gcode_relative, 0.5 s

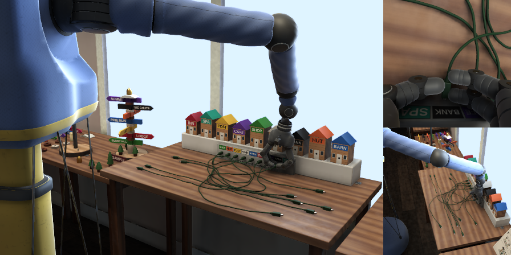R 720 -717 32, 6 16 -98, 26 95 17, 4, tips 0 -15 158, 15 10 159, -15 13 160. Base. Camera -1038 -844 649, 93 27 -25, 28 -96 0

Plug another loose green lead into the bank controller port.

G91 G1 X3.6 Y-1.7 Z-0.4 A0.0 B0.0 C0.0 S0.0
